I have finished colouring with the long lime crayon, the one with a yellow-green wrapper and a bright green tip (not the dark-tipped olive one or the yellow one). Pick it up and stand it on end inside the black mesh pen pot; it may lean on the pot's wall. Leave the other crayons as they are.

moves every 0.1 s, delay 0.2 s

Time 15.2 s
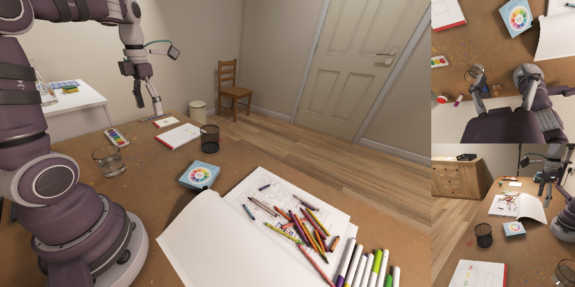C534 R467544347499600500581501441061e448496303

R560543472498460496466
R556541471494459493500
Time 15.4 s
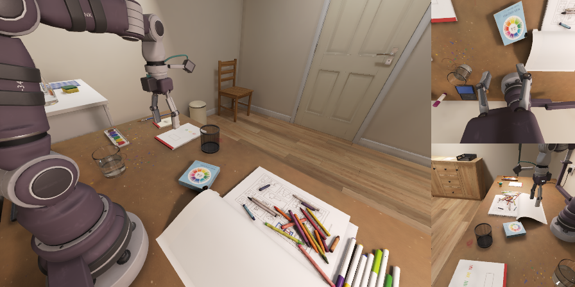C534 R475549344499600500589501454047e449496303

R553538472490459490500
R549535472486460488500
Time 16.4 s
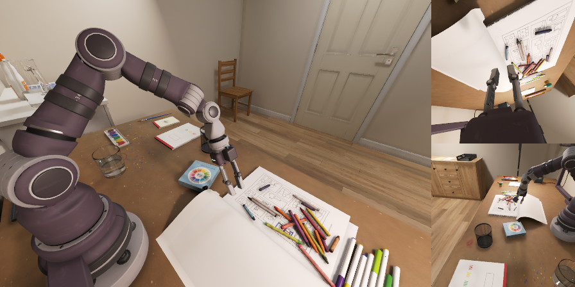C534 R518581318536590475575488565018e461510322

R532513479489486497500
R521506486
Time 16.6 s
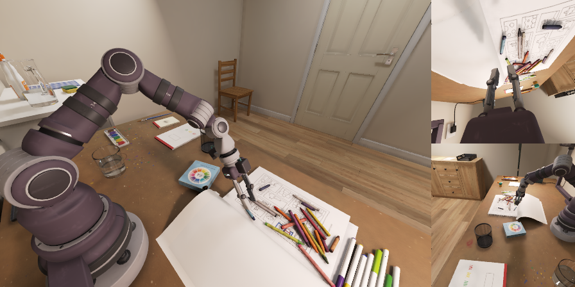C534 R525586313543585470563495578018e465516325

R513502493
R506500497
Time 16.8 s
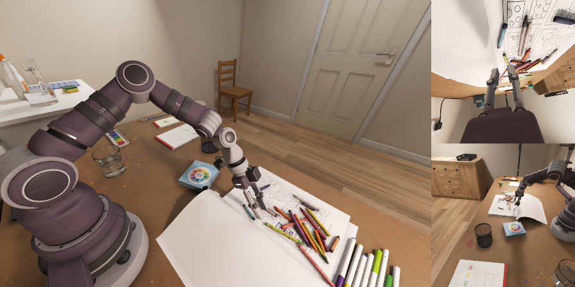C534 R531588309546583468557499582018e469521326

hold
hold
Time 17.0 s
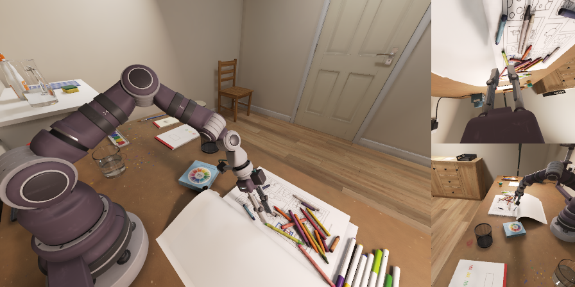C534 R533588308547582468556500583018e471522325

R500500500499500500500
hold
hold
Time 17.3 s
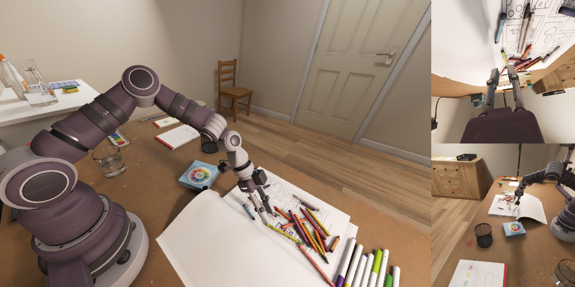C534 R533588308547582468556500583018e471522325

R501501500
R503505500
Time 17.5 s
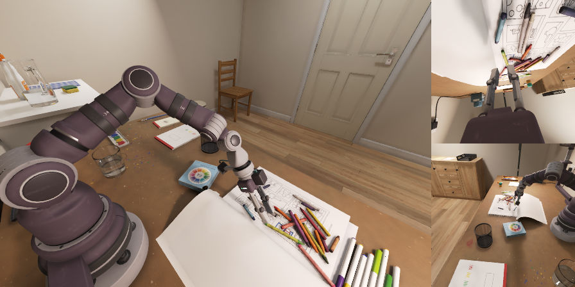C534 R533588308547582468556500583018e471522325

R506511500
R507518500
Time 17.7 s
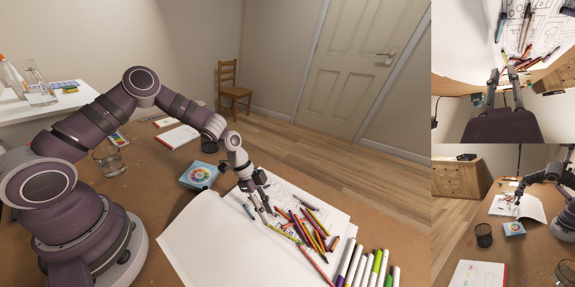C534 R533589308547582468556500583018e471523325

R506522500
R504520500
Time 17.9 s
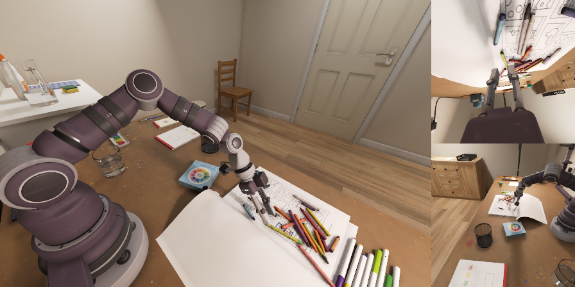C534 R534591308547582468556500583018e473525325

R502515500
R501510500
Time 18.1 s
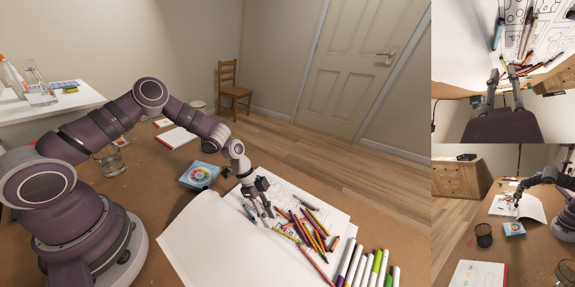C534 R535595308547582467556500583018e474528325

R500506500
hold
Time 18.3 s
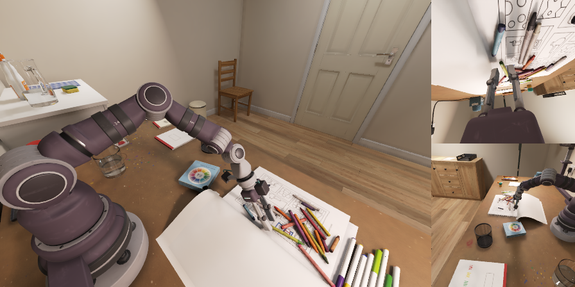C534 R536597308547582467556500583018e475529325

hold
hold
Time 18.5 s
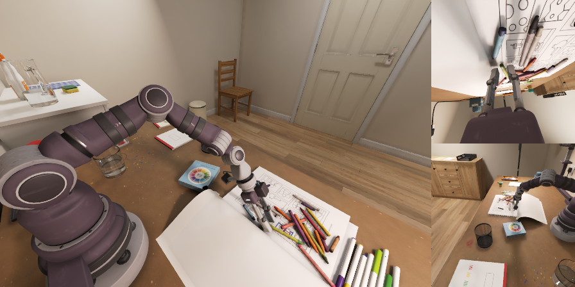C534 R536598308547582468556500583018e475530325

R500500500500500500489
hold
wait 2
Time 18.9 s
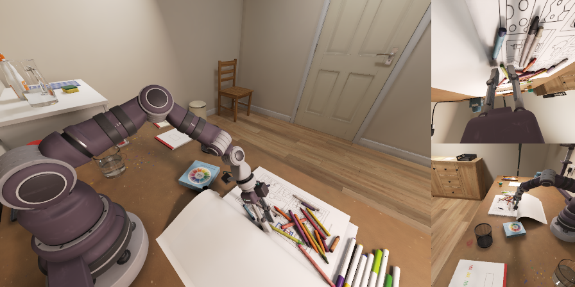C534 R536598308547582468556500583018e475530325

hold
hold
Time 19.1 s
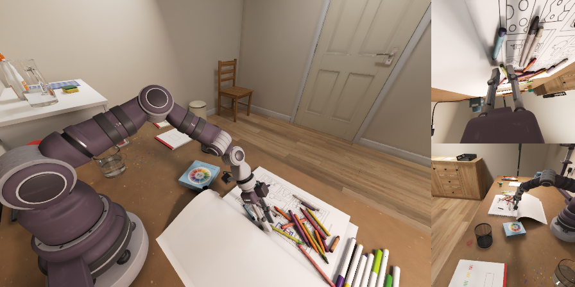C534 R536598308547582468556500583011e475530325

hold
hold
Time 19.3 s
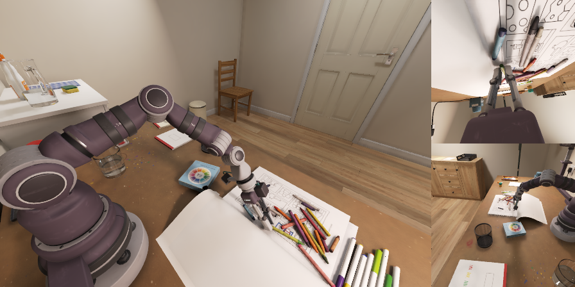C534 R536598308547582468556500583007e475530325

R499487502502501500500
R498473505505502500500
R495456513512504500500
R491447522518507501500
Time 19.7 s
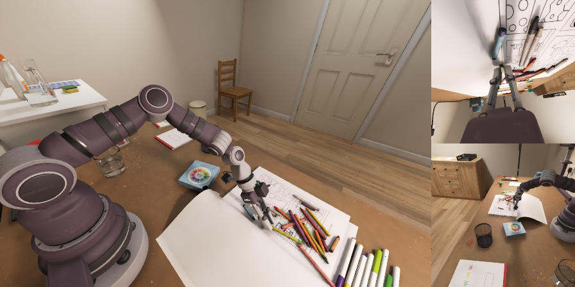C534 R535597308547582468556500583007e475529325

R485443535525510502500
R480445546530512504500
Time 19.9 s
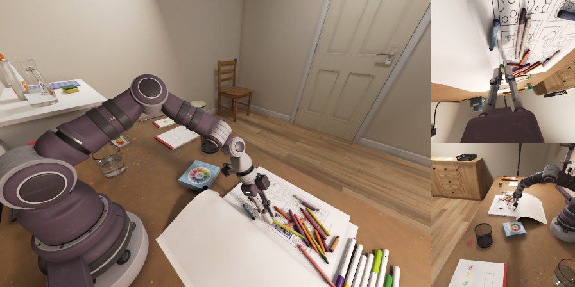C534 R535590310547584471558496581007e473524324

R476451554533514506500
R473457560535515508500
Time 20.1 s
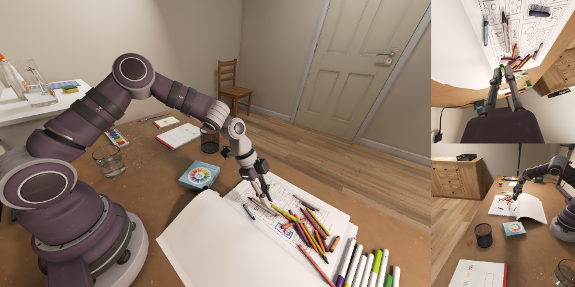C534 R533580315545587480562485577007e470516321

R472464563535517510500
R471469565535517513500
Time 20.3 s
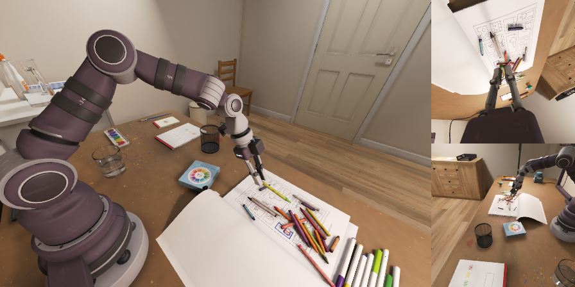C534 R529571324542591494568473568007e467509317

R471474567534517516500
R470478568534516518500
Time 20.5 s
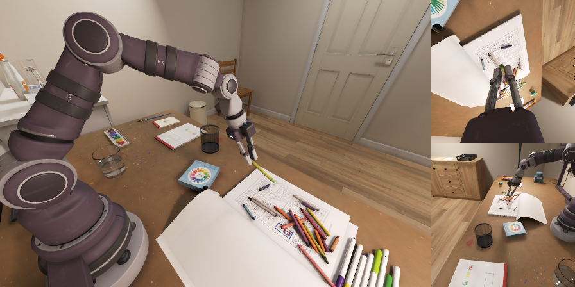C534 R524565334537592510576464554007e465506314

R469482570533516520500
R468485571532515522500
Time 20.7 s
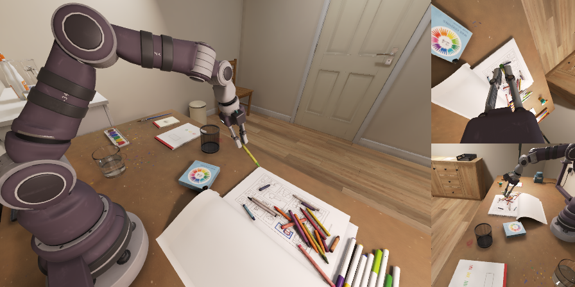C534 R519560346531592525584461538007e465504312

R468489573529514523500
R468492572527512523500
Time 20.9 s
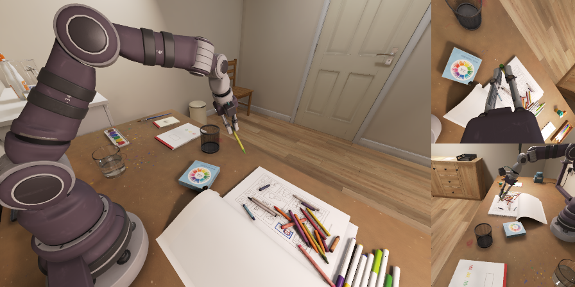C534 R513556361523587543592466519007e466505312

R470496566523510521500
R474499557518507518500
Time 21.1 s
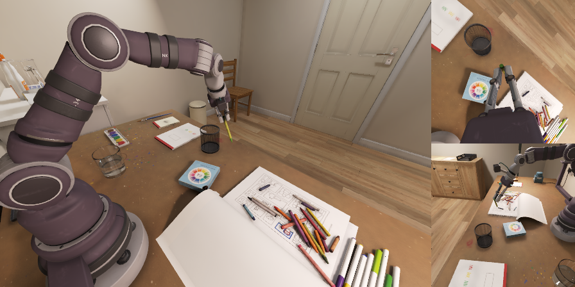C534 R509555370518583553596474509007e467507313

R480501544513505514500
R486502532509503510500
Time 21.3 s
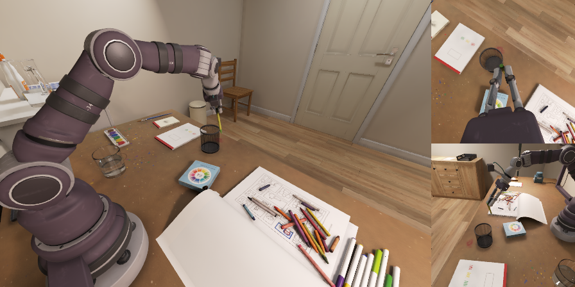C534 R504554382511576564599485500007e469510316

R492502520506502506500
R496502510
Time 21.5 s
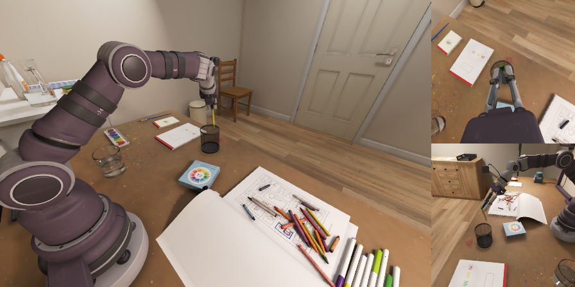C534 R499554392506571571600496496007e470515320

R498501504
hold
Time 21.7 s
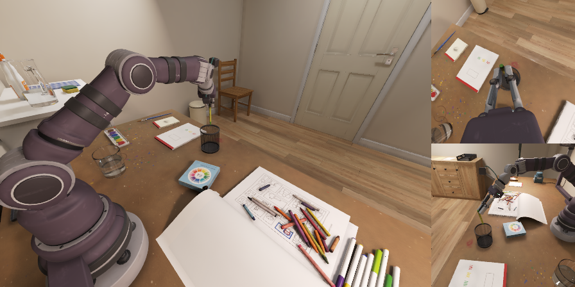C534 R498554394505569572600499495007e471516321

R500500501
hold
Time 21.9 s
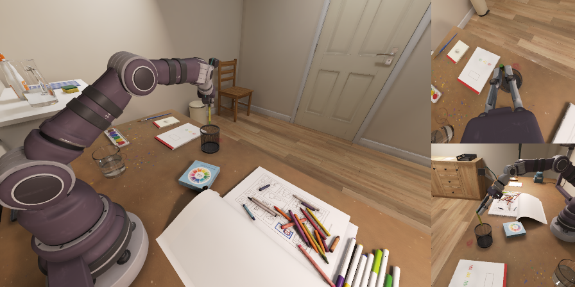C534 R497554395504568573600500494007e471516321

hold
R500509500
R501518500
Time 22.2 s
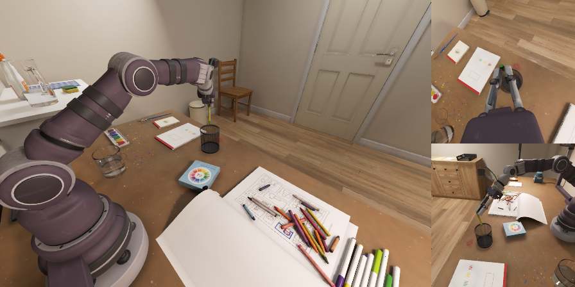C534 R498554396504568573600500494007e471516321

R501529500
R501536500
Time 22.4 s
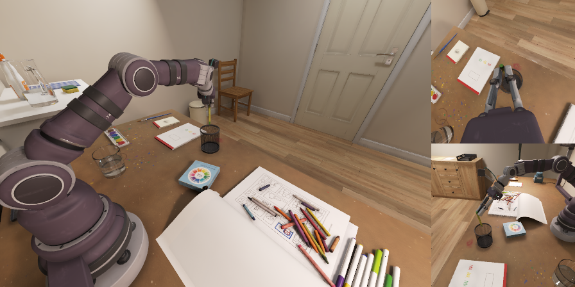C534 R498556396504568573600500494007e471516321

R500541500
R501542500499500500500
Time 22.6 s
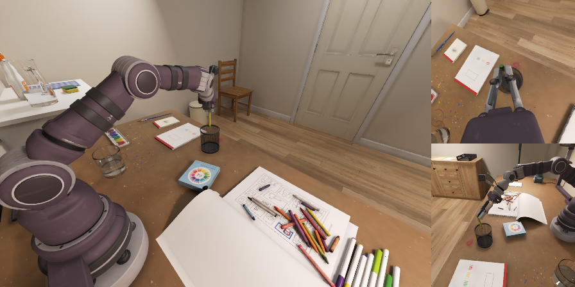C534 R498561396504568573600500494007e471518322

R500539501
R500534501
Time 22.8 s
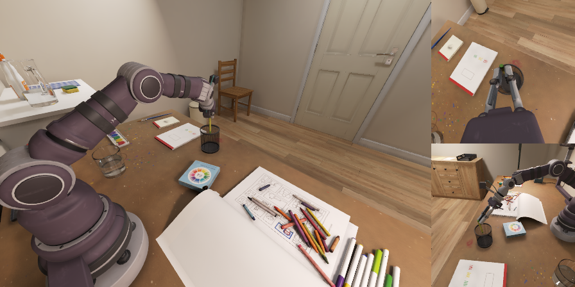C534 R498568396504568573600500494007e472520323

R500527500
R500520500
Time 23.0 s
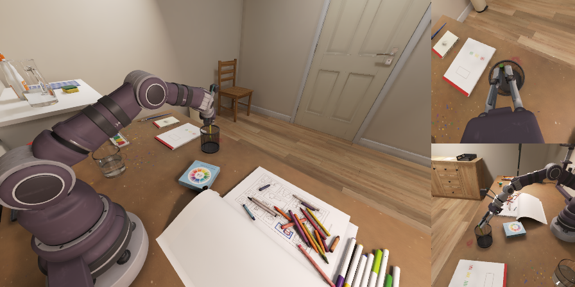C534 R498575396504568573600500494007e473523324

R500512500
R500507500
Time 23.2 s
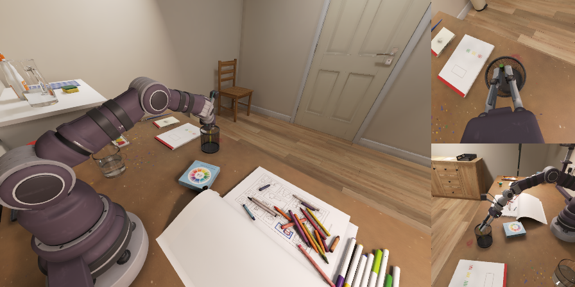C534 R498579396504568573600500494007e474526325

hold
hold
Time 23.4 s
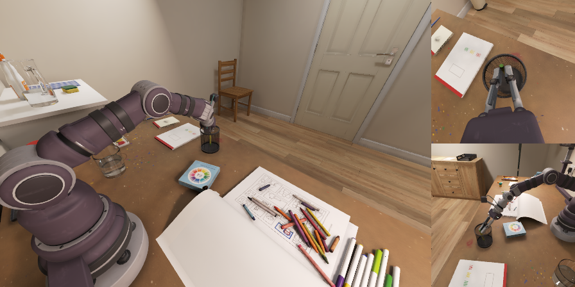C534 R498582396504568573600500494007e474528326

hold
R500500500500500500508
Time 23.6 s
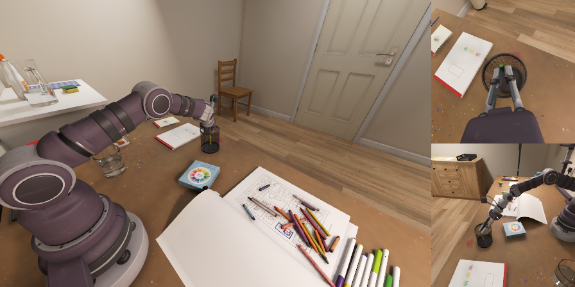C534 R498582396504569573600500494007e474528326

hold
hold
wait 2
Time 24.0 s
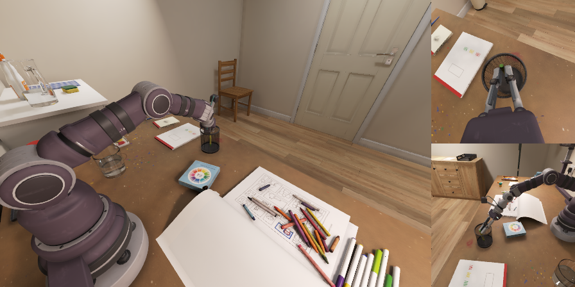C534 R498582396504569573600500494008e474528326

hold
hold
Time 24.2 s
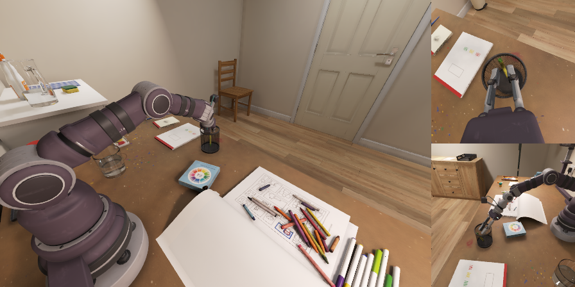C534 R498582396504569573600500494015e474528326

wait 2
R500496498
R500491495
R500482490
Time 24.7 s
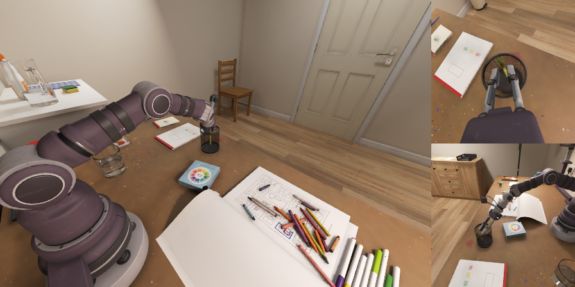C534 R498582396504569573600500494015e474528326

R500475487
R499470487
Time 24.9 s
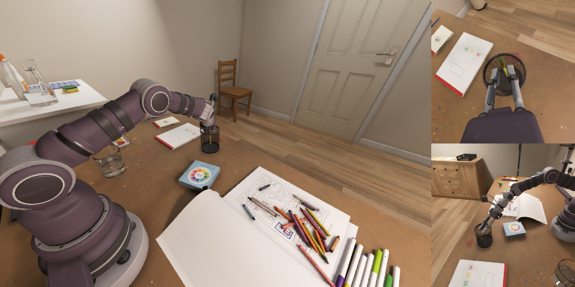C534 R498580395504568573600500494015e474527325

R499471489
R499480493
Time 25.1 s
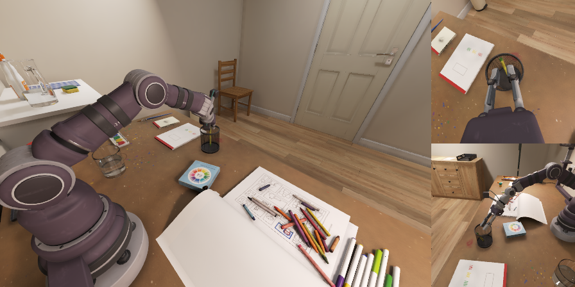C534 R498576392504568573600500494015e473523324

hold
hold
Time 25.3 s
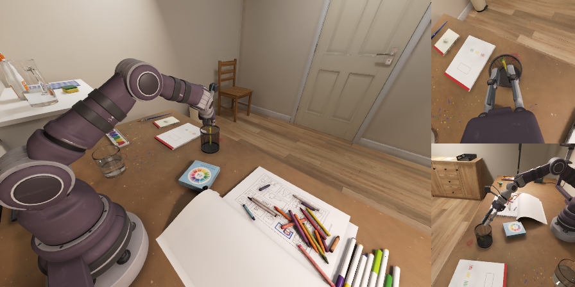C534 R498570391504568573600500494015e472518322

hold
R498492491500500500540
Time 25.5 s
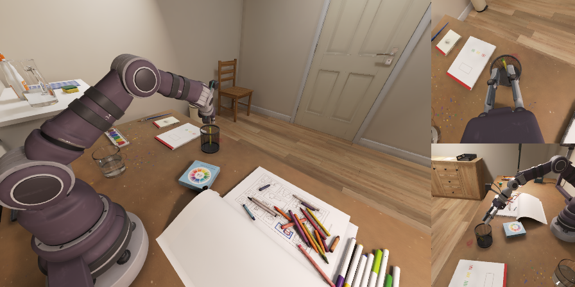C534 R498569390504569573600500494015e472517321

R495485482500500500540
R492476473500500500540
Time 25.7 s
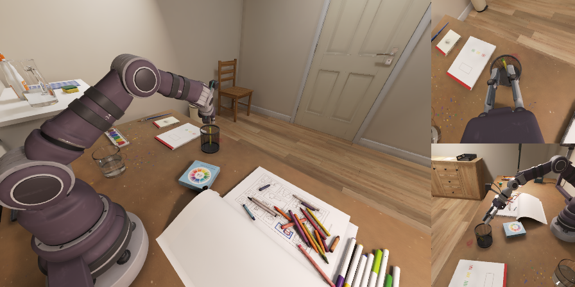C534 R498569390504569573600500494015e472517321

R491474469500500500540
R492477472500500500540
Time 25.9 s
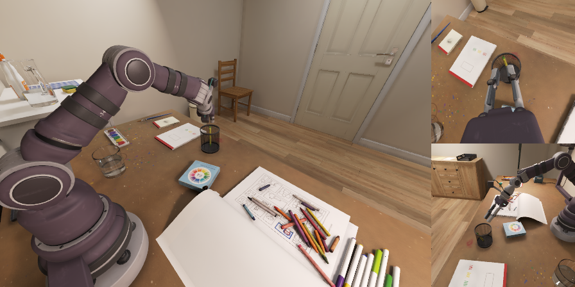C534 R497566386504568573600500494018e471514319

R494483479500500500540
R496490488500500500540
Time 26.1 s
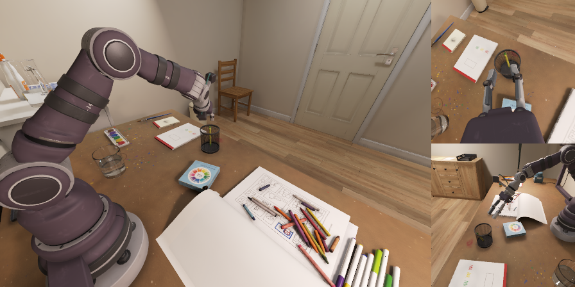C534 R495561381505568573600500494032e468509315

R498495495500500500540
R500499499500500501538
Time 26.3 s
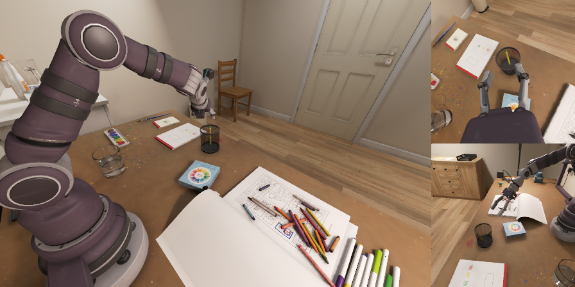C534 R494558377505568573600500494054e466504311

R500500500
hold
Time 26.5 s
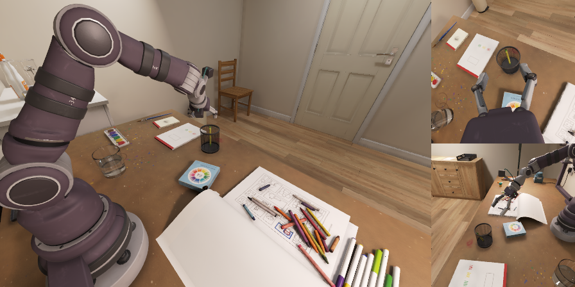C534 R494558377505568573600500494072e465504310

hold
hold
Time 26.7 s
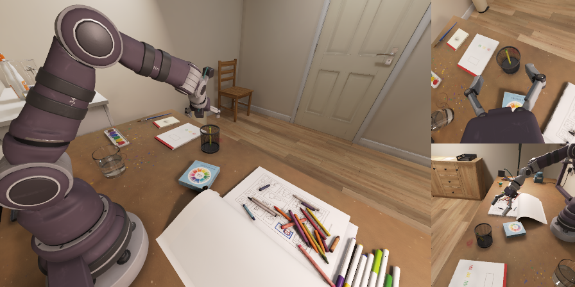C534 R494558377504568573600500494085e466504310

hold
hold
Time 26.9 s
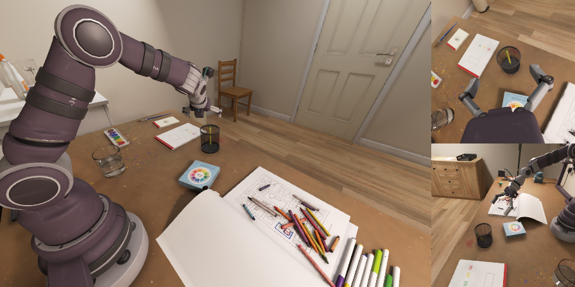C534 R494558377504568573600500494092e466504310

hold
hold
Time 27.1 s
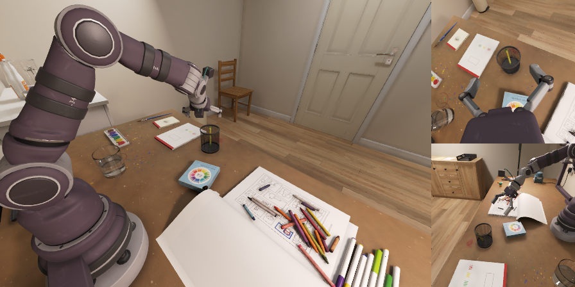C534 R494558377504568573600500494092e466504310

hold
hold
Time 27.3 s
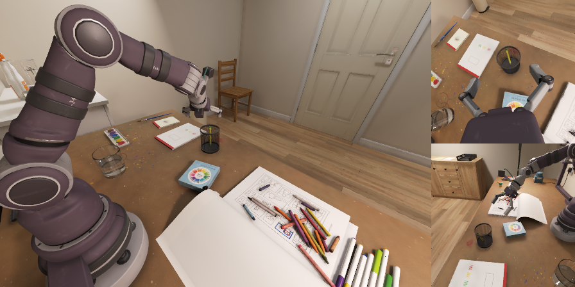C534 R494558377504568573600500494092e466504310

hold
hold
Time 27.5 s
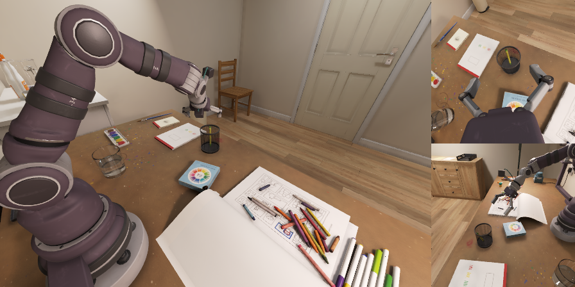C534 R494558377504568573600500494092e466504310

hold
hold
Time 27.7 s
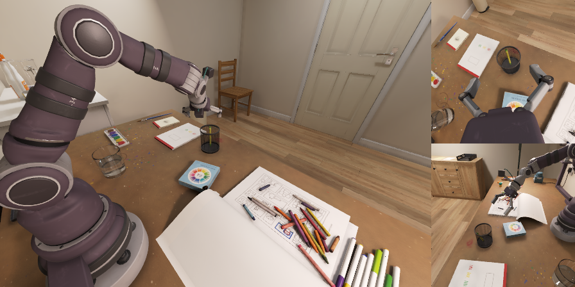C534 R494558377504568573600500494092e466504310

done
